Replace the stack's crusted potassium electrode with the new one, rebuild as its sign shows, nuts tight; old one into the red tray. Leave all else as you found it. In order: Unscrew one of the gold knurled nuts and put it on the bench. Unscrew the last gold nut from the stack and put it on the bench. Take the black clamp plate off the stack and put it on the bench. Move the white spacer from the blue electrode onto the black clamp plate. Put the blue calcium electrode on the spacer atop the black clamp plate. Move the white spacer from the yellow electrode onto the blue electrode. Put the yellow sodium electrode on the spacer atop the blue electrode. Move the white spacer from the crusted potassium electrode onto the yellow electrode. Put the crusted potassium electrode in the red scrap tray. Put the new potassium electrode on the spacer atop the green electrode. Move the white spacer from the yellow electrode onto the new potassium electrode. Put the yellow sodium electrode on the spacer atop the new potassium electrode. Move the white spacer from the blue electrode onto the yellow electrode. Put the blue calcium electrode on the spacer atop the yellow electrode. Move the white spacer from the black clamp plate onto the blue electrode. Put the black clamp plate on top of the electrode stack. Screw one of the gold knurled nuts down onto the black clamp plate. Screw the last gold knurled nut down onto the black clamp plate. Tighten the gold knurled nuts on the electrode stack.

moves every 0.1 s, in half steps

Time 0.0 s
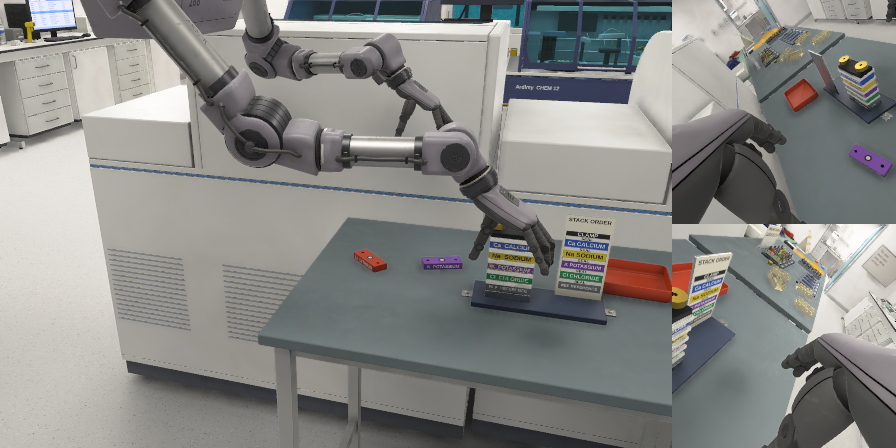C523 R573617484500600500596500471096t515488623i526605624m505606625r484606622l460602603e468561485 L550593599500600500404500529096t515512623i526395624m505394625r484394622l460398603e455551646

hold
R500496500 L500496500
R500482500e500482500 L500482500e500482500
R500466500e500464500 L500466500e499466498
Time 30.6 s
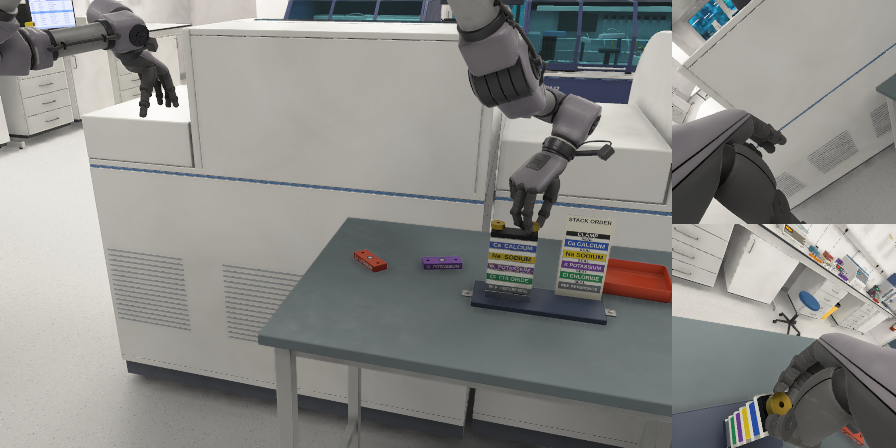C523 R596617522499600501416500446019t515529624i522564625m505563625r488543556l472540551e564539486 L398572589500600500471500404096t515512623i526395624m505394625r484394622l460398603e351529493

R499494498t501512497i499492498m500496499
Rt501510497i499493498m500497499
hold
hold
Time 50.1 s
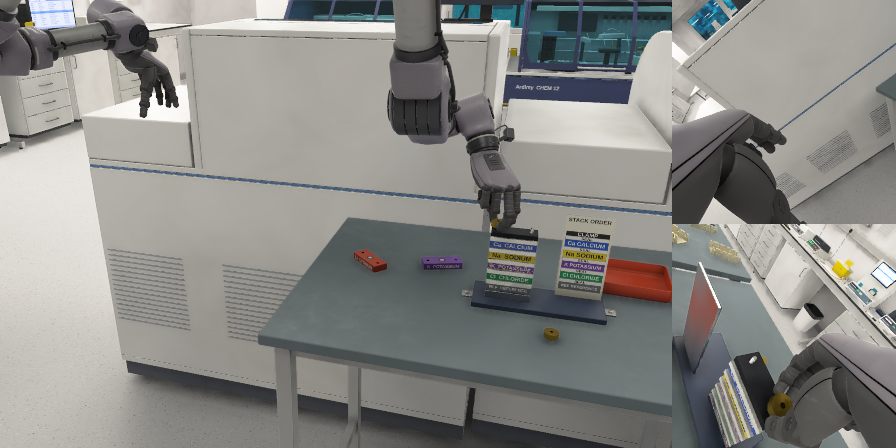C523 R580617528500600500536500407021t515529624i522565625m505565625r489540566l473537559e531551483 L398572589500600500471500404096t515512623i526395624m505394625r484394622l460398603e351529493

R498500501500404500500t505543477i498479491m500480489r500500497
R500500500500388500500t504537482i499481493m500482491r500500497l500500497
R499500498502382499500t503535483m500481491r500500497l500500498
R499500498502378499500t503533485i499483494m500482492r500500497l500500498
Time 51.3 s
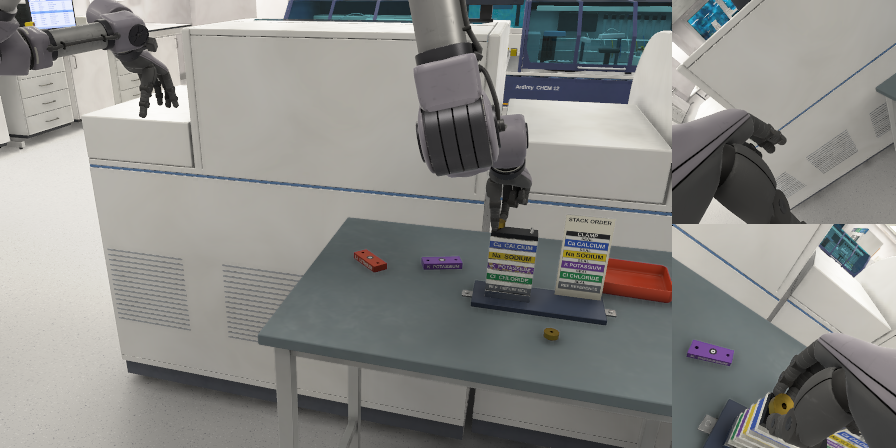C523 R579617527500600499531501595018t515530624i522563624m505564625r488542556l472539551e539549433 L398572589500600500471500404096t515512623i526395624m505394625r484394622l460398603e351529493

R504500499501388502500t501524491i499490497m500488495
R504500499501384502500t501526491m500487495
R506500501501382502500t501525491m500488495l500501500
R506500501501380502500
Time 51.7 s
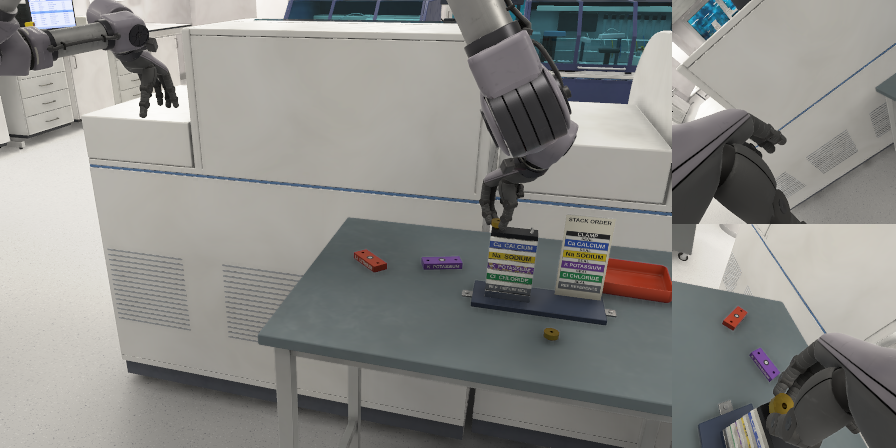C523 R579618527501600499452501588018t515531624i522563625m505564625r488543555l472540551e559543438 L398572589500600500471500404096t515512623i526395624m505394625r484394622l460398603e351529493

R505498504502378503500
R505500504500380503500t501523492
R503500505500378503500
R503500505498380501500
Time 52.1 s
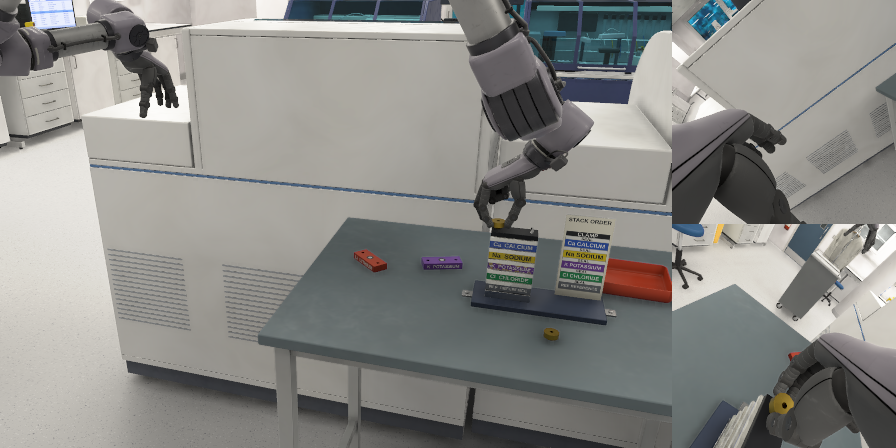C523 R580617526501600501402500520018t515531624i522563625m505564625r488543555l472541551e562545461 L398572589500600500471500404096t515512623i526395624m505394625r484394622l460398603e352529493

R502498506498398501500
R499498506498420501500
R499496506498450501500
R498492504t501522492i499491497m500488495
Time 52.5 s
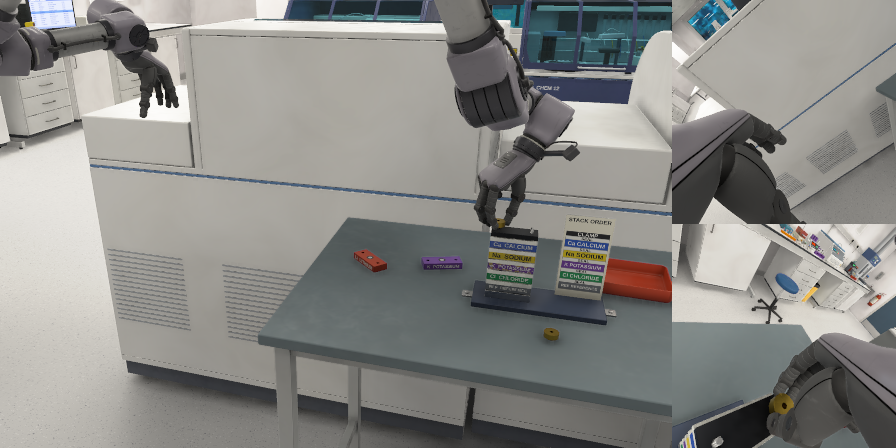C523 R580617527500600501407500462018t515531624i522563625m505565625r488543555l472541551e557545479 L398572589500600500471500404096t515512623i526395624m505394625r484394622l460398603e352529493

hold
R498496504
hold
hold
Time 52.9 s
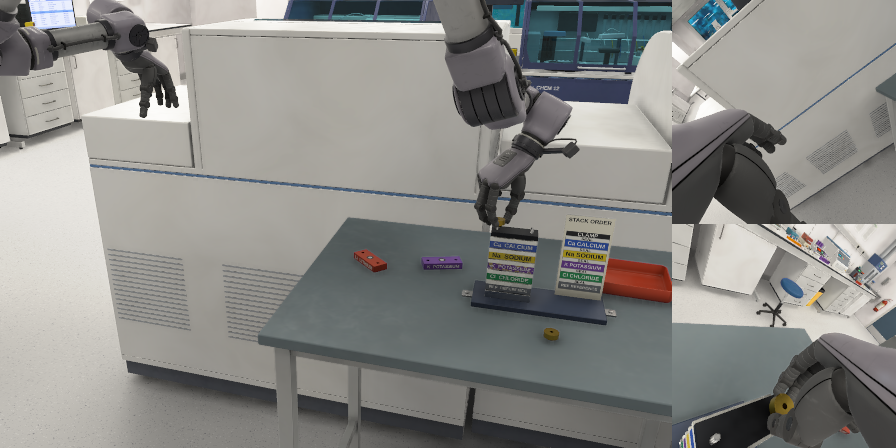C523 R580616527500600500408500460018t514531624i522563625m505565625r488543555l472541551e557545479 L398572589500600500471500404096t515512623i526395624m505394625r484394622l460398603e351529493

R500488503500508500500
R498476501500520500500
R490468500500540500500
R478472496500556500500t502519494i500492498m500488495
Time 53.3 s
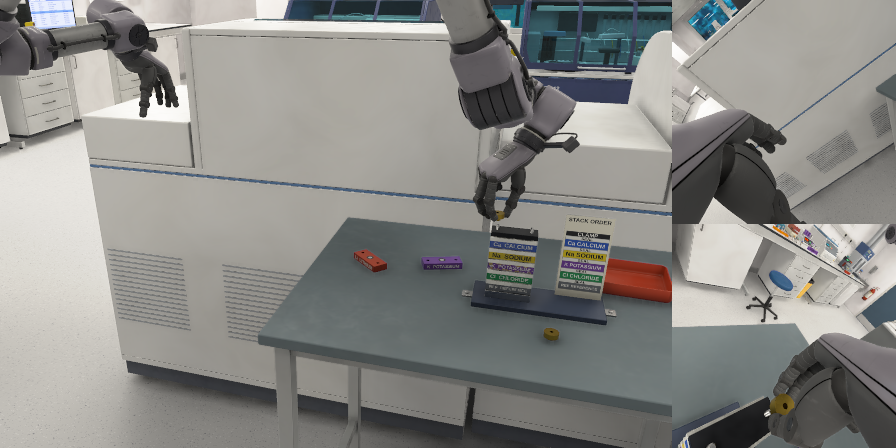C523 R580612527500600500403500474018t513531624i522563625m505565625r488543555l472541551e559545474 L398572589500600500471500404096t515512623i526395624m505394625r484394622l460398603e351529493

R454498493501572502500t503521493i499491498m500487495
R434530493500582503500
R423556491500590503500t503520493
R422570494501596502500t503518494i500493497m500488495
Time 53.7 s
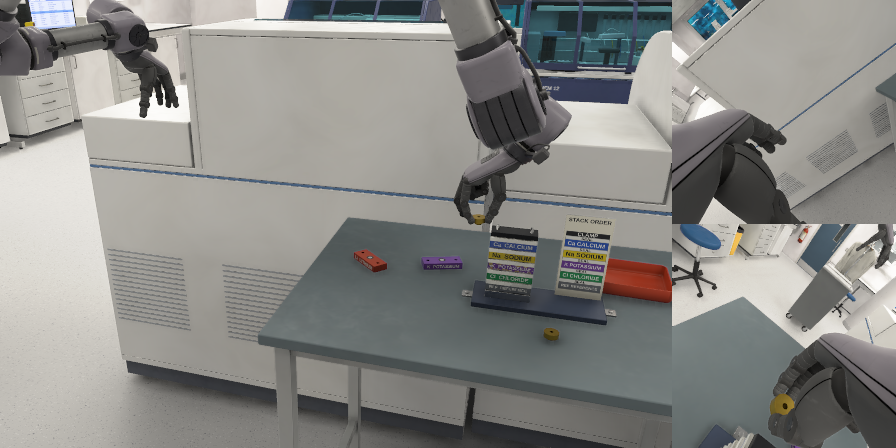C523 R568617526500600499404500529018t513531624i522562625m505565625r488543555l472541551e556548454 L398572589500600500471500404096t515512623i526395624m505394625r484394622l460398603e351529493

R434580493503592500500t503517495m500489496
R448586495503586500500t503515496i500494498
R461588496500578500500t502517495i500493498
R471586496500570500500t502520493m500488495
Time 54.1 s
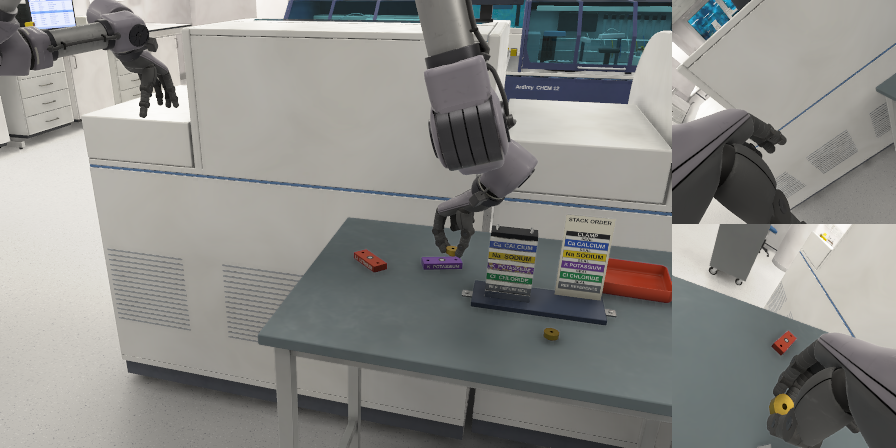C523 R556634525499600499440500580018t514530624i522563625m505565625r488543555l472541551e540552443 L398572589500600500471500404096t515512623i526395624m505394625r484394622l460398603e351529493

R480584499502562499500t502519494
R486584498500556497500m500489495
R492576499500548497500
R494566499500538497500
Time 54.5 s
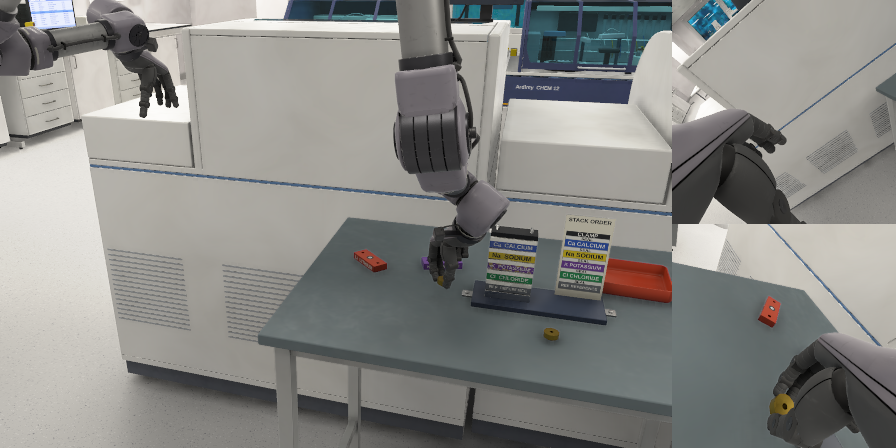C523 R553651525499600500476500597018t514531624i522563625m505565625r488543555l472541551e530554446 L398572589500600500471500404096t515512623i526395624m505394625r484394622l460398603e351529493

R497546500502524499500
R500526500
R502510499499502498500t503520493i499492497m500488495
R500504500t502513496i500495499m500491497
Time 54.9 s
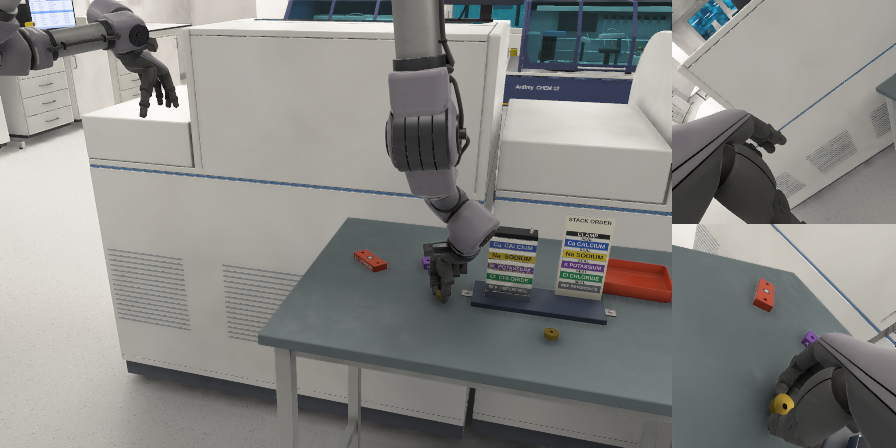C523 R553657525500600500486500599018t514531624i522562625m505565625r488543555l472541551e528555450 L398572589500600500471500404096t515512623i526395624m505394625r484394622l460398603e351529493

Rt502514496
hold
Rt501511497i500496499m500493497
Rt500504499i500498499m500497499
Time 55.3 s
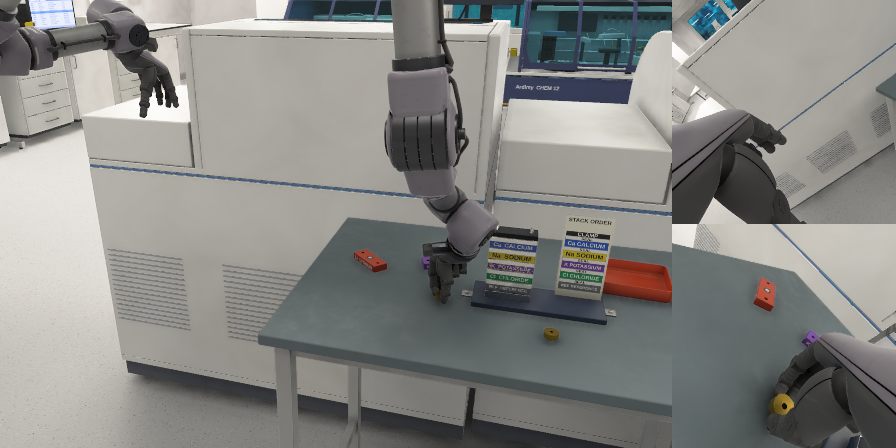C523 R553657525500600500486500599019t514530624i522563625m505565625r488543555l472541551e528555450 L398572589500600500471500404096t515512623i526395624m505394625r484394622l460398603e351529493

Rt500499500i500500499m500501500
Ri500501500
Ri500501500m500501500
Rt500499500i500501500m500501500
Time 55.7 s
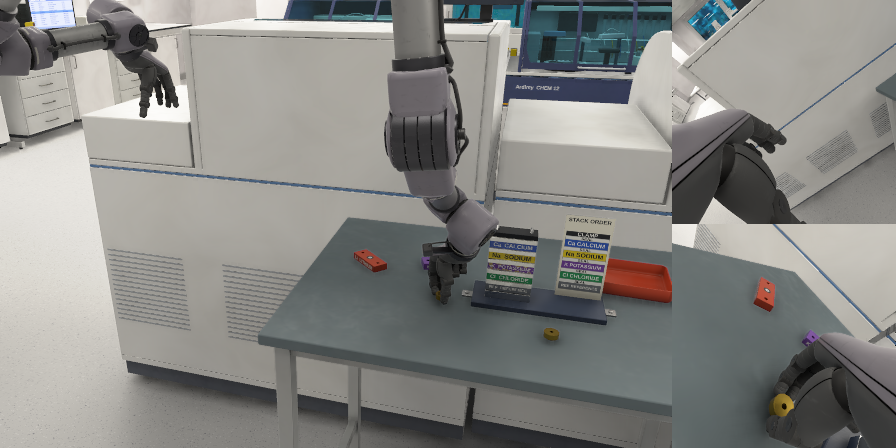C523 R553657525500600500486500599022t514528624i522564625m505567625r488543555l472541551e528555450 L398572589500600500471500404096t515512623i526395624m505394625r484394622l460398603e351529493

R500498500t500497500i500503500m500503500
R500486500t500492500i501507501m500506500r500499503l500499502
R500470500t501490500i501510501m500509500r500497506l501498505
R502452499t501489500i501511500m500510500r500497506l501497506
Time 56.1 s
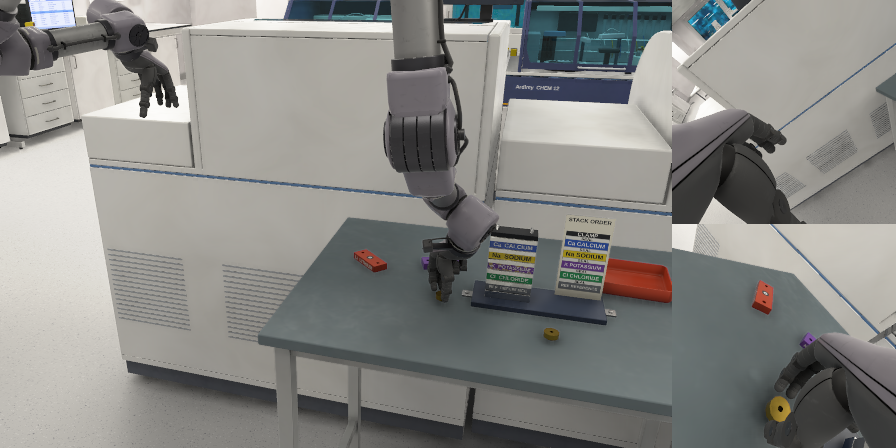C523 R553654525500600500486500599036t514521624i523571626m505573626r488542559l472539553e527554447 L398572589500600500471500404096t515512623i526395624m505394625r484394622l460398603e351529493

R503438500500502500500r500498506l500498505
R506428501m500503500r500500505l500499504
R508426501501504502500r500500503
R514424500501506502500i500501500
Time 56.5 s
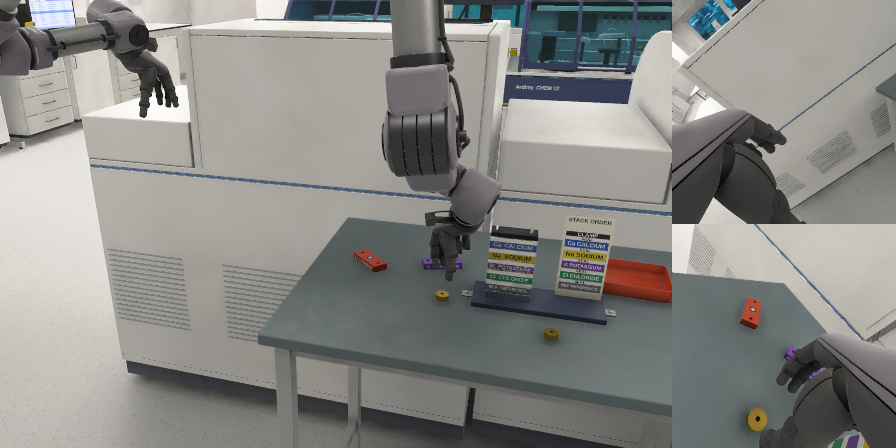C523 R554640525500600500487500599050t515514624i523579625m505580626r489540565l473537559e526553439 L398572589500600500471500404096t515512623i526395624m505394625r484394622l460398603e351529493

R522422499500508500500r500500501
R532422500500510500500
R543424502500512500500
R557426501500518500500
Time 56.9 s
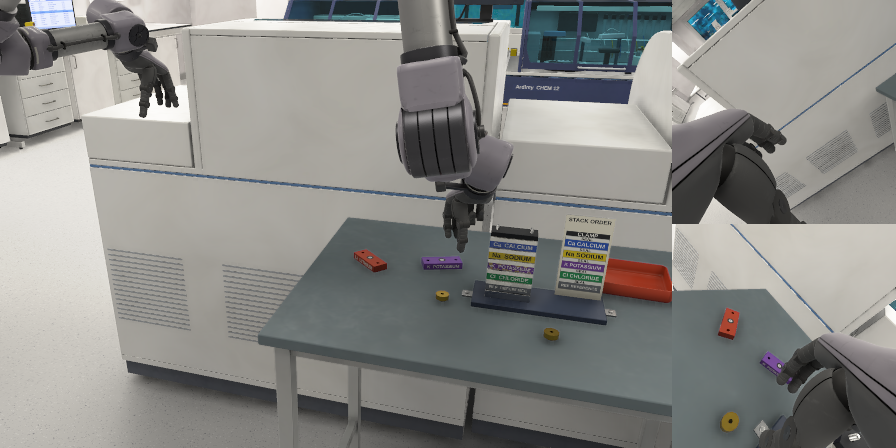C523 R560624525500600500495500600050t515514624i523579625m505580626r489540566l473537559e531550431 L398572589500600500471500404096t515512623i526395624m505394625r484394622l460398603e351529493

R567432502500522500500
R582444501500526500500
R592452502500530500500
R587472502500528500500
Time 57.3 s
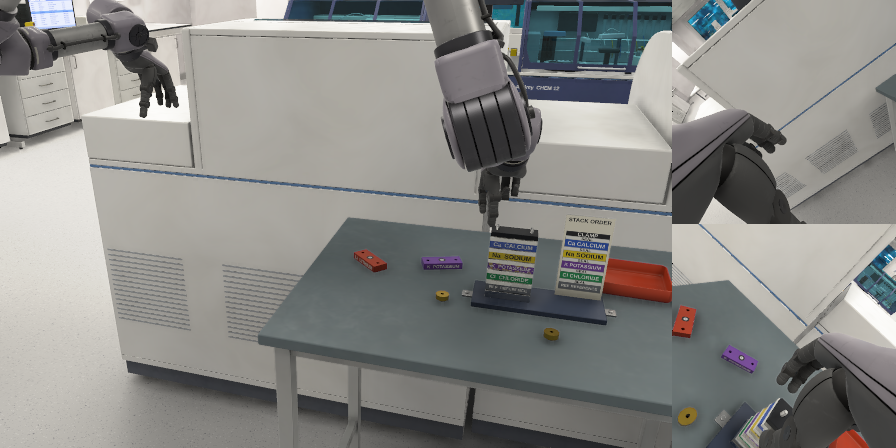C523 R577612525500600500513500599050t515514624i523579625m505580626r489540566l473537559e545545427 L398572589500600500471500404096t515512623i526395624m505394625r484394622l460398603e351529493

R573494503500524500500
R547528501500516500500
R522554499499508498500
R506556501
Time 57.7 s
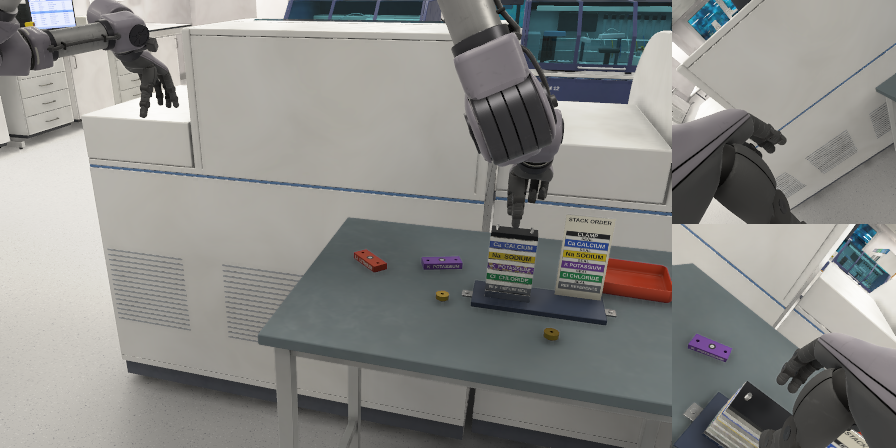C523 R588616525499600500525500597050t515514624i523579625m505580626r489540566l473537559e550545430 L398572589500600500471500404096t515512623i526395624m505394625r484394622l460398603e351529493

R501542502502502499500
R500520500
R499508498
hold
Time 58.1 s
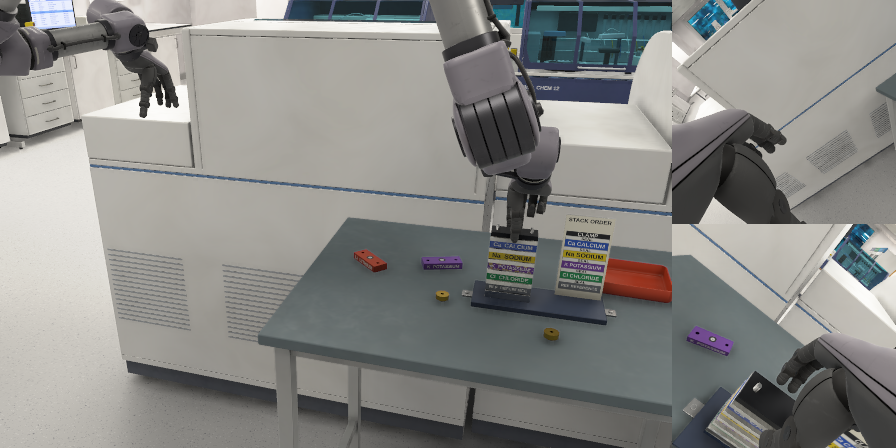C523 R588621525500600500526500597050t515514624i523579625m505580626r489540566l473537559e548547433 L398572589500600500471500404096t515512623i526395624m505394625r484394622l460398603e351529493

hold
Rt500502500i500498500m500498500
R499500498499500498500t500506500i500495500m500494500
Rt500509500i499492500m500491500
R500500500t500510500i499490500m500490500
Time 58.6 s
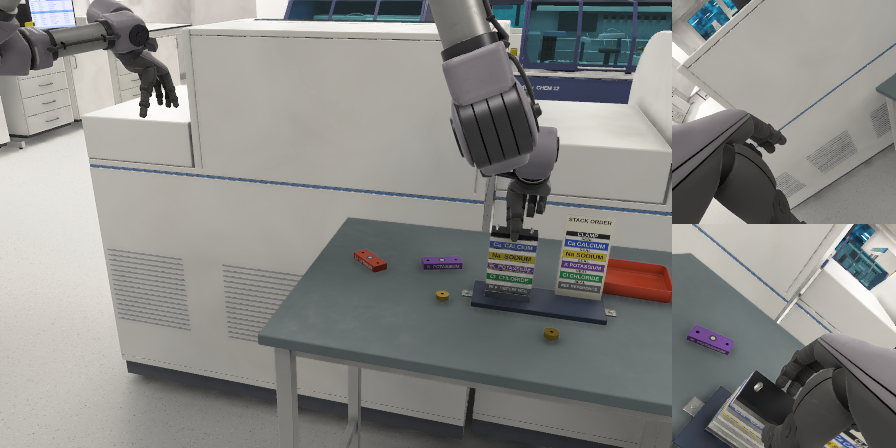C523 R588621525500600500526500597037t515521624i523573625m505572626r489540566l473537559e547547433 L398572589500600500471500404096t515512623i526395624m505394625r484394622l460398603e351529493

Rt500504500i500495500m500494500
Rt500499500i500499500m500499500
Rt502521494i499491498m500490496r500500498l500500499
R500498500t504542483i498480494m500480491r500500497l500500498
R500488500t507553470i498472489m500473486r500500497l500500497
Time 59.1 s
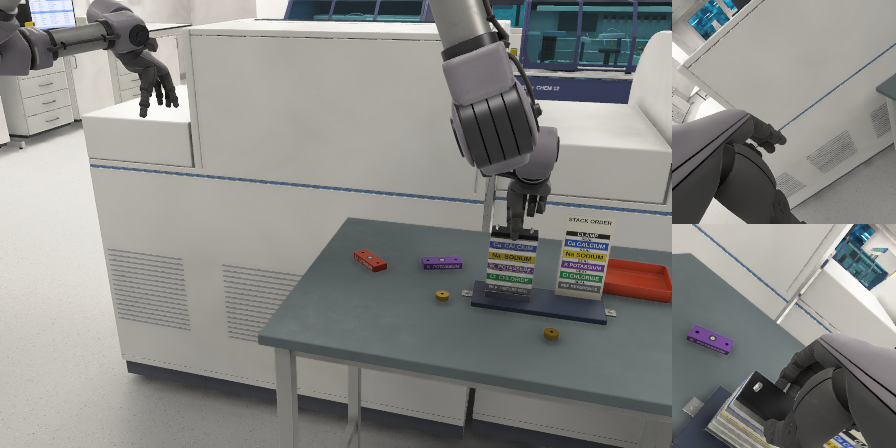C523 R588621525500600500526500597030t515524624i523570625m505569626r489540564l473537558e547547433 L398572589500600500471500404096t515512623i526395624m505394625r484394622l460398603e351529493

R500474500t507550472r500500497
R500460500t507549474i498472489m500472486r500500497l500500498
R500456497t507545478i498474491m500474488r500500497l500500498
R498464487t506540483i498478493m500478491r500500497l500500498
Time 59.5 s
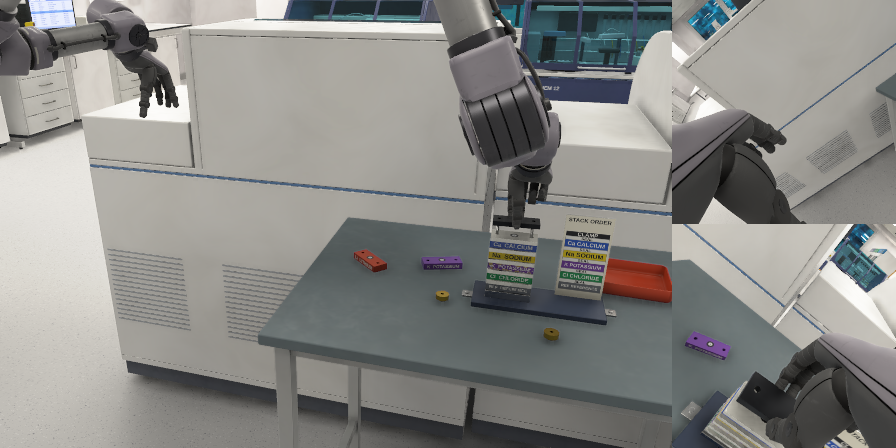C523 R588614525501600500526500597029t514525624i522569625m505569625r489540561l473537555e550545430 L398572589500600500471500404096t515512623i526395624m505394625r484394622l460398603e351529493

R492480474t506533488i499482495m500482493r500501497l500500498
R485512454t505525492i499486497m500485495r500501497l500501498
R481542438t504519495i499490497m500489496l500501498
R477564426t502515496i499492498m500491497r500501498l500501498
